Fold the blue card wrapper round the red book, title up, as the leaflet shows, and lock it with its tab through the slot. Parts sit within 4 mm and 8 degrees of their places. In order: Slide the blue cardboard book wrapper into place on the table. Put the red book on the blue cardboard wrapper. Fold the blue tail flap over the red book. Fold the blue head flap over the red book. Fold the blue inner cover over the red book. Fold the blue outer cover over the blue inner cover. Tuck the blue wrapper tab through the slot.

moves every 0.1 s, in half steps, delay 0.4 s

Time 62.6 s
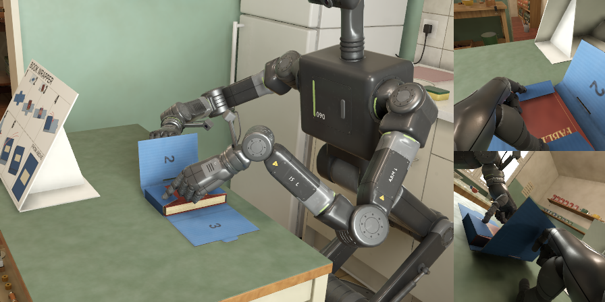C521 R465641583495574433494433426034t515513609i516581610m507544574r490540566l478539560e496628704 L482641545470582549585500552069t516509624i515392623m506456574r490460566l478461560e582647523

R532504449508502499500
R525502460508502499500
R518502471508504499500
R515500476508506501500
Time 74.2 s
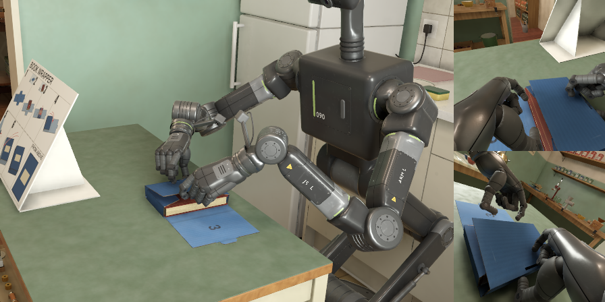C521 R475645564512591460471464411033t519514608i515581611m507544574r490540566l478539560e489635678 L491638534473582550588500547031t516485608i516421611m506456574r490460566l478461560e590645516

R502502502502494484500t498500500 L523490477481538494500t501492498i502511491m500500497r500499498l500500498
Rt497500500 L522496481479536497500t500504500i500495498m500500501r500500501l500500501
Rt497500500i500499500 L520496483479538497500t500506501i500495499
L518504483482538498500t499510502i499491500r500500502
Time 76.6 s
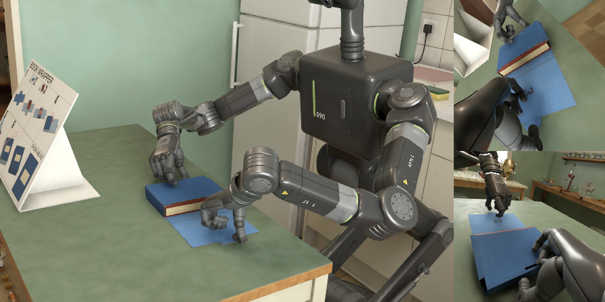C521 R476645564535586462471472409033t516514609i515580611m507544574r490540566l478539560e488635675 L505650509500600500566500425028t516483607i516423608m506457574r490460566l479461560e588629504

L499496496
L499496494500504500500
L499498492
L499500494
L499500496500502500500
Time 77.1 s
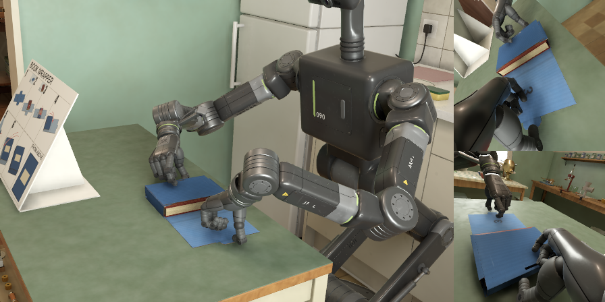C521 R476645564535586462471472409033t516514609i515580611m507544574r490540566l478539560e488635675 L505650508500600500565501424028t516483607i516423608m506457574r490460566l479461560e588628504

Ri500499500 L502504500503502504500
L502508502505500505500
L501508504505500505500
L499504504
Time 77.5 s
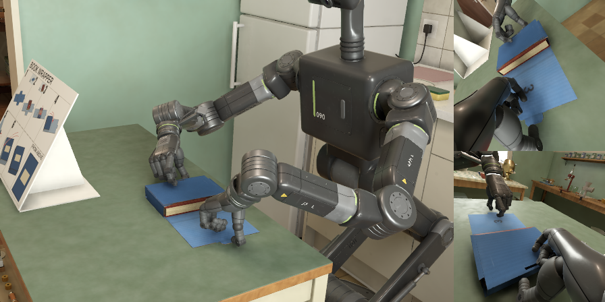C521 R476645564535586462471472409033t516514609i515580611m507544574r490540566l478539560e488635675 L505650507500600501564500423028t516483607i516423608m506457574r490460566l479461560e587628504

L497502508502500502500
L495502511
Ri500498500 L494502513
L495502511498500498500t500499500
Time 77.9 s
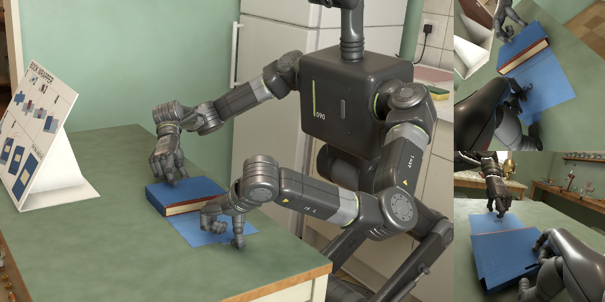C521 R476645564535586462471472409033t516514609i515580610m507544574r490540566l478539560e488635675 L504651507497600503563504423028t516483607i516423608m506457574r490460566l479461560e588629504

L497500508493500495500t500499499
Ri500499500 L499498506488500489500
L499496506486500486500
L499494506484500486500t501498499
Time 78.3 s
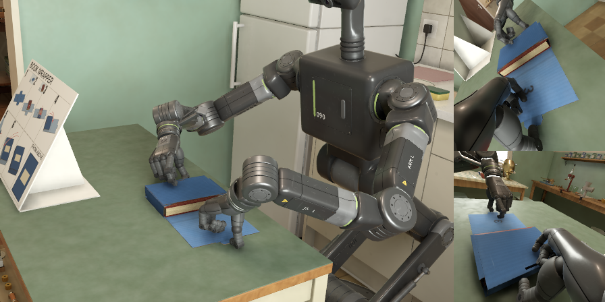C521 R476645564535586462471472409033t516514609i515580610m507544574r490540566l478539560e488635675 L504651508497600504564505423029t516484607i516423608m506457574r490460566l479461560e587629504

L497494508484500488500
Ri500500501 L497496508487500492500i499500500
L496496513491500493500
Ri500501501 L494498515495500495500
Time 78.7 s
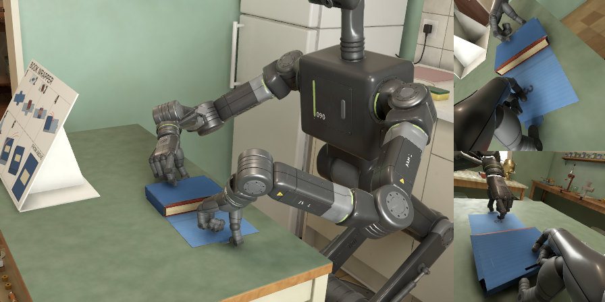C521 R476645564535586462471472409033t516514609i515579610m507544574r490540566l478539560e488635675 L504651509504600496564495423028t516483607i516424607m506457574r490460566l479461560e585627504

L492498517
Ri499501501 L492500515500500500500t500499499
L492502517504500503500
Ri499501501 L492506519507500507500
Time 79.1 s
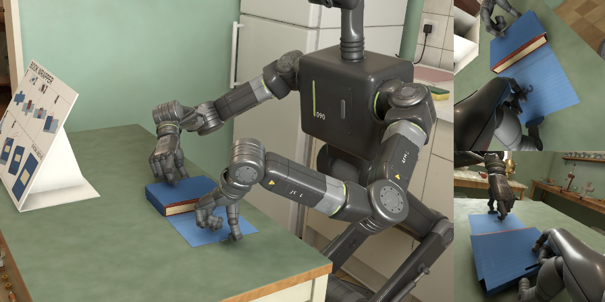C521 R476645564535586462471472409033t515513609i515579610m507544574r490540566l478539560e488634675 L503650509509599489563485424027t516483606i516424607m506457574r490460566l479461560e582625505

L494512517512500511500
L495506511514500512500t499500500
Ri499502501 L497504506516500512500
L499504506516500512500i500499501
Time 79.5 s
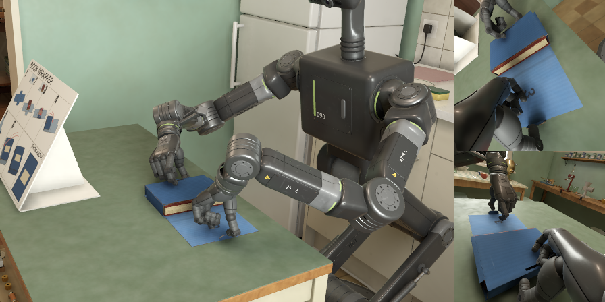C521 R476645564535586462471472409033t515513609i515580610m507544574r490540566l478539560e488635675 L502650512509599490563486424027t517482606i516424607m506457574r490460566l479461560e581626505

Lt500501500
hold
hold
Ri499502500 L502498500496500497500
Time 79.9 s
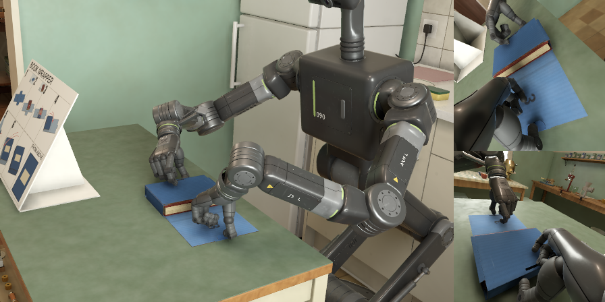C521 R476645564535586462471472409033t515513609i515580610m507544574r490540566l478539560e488635675 L500651514501600499564498423026t516482606i516424607m506457574r490460566l479461560e584629506

L503492496491500491500
L507482491486500488500
L508476485486500488500t501501500
L503476477493496495500t500501500
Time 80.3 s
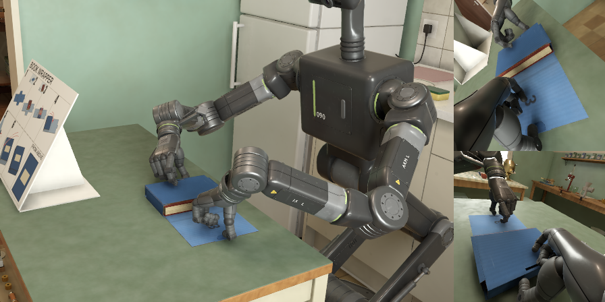C521 R476645564535586462471472409033t515513609i515580611m507544574r490540566l478539560e488635675 L500651515499600501564502423027t515482606i516423608m506457574r490460566l479461560e584629506

L496480468503490504500
L487484461510482511500
L479488461512480513500
L474498469512480511500
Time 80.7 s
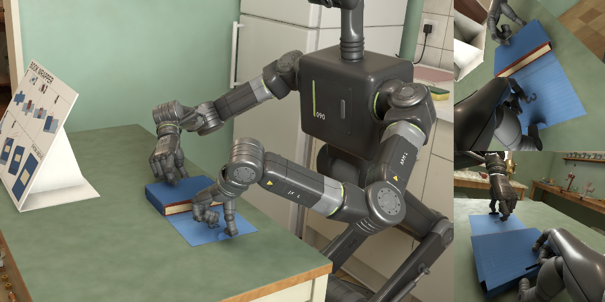C521 R476645564535586462471472409034t515513609i515581610m507544574r490540566l478539560e488635675 L501648512506600493563491423027t516482606i516423608m506457574r490460566l479461560e581625505

L469508480510482511500
Ri500501501 L472514490507486509500
L477516493505490507500
L488510498
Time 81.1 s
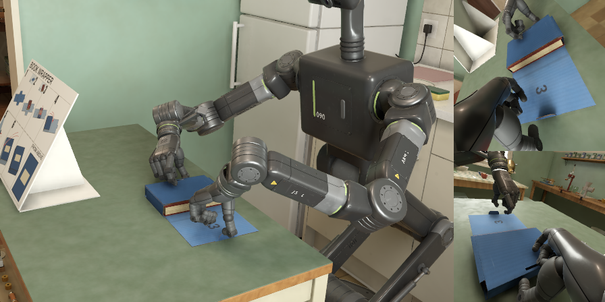C521 R476645564535586462471472409034t515513609i515581610m507544574r490540566l478539560e488635675 L498646505501600500572499431028t516483606i516423608m506457574r490460566l479461560e582624504

L496504501
hold
Ri499500502
hold
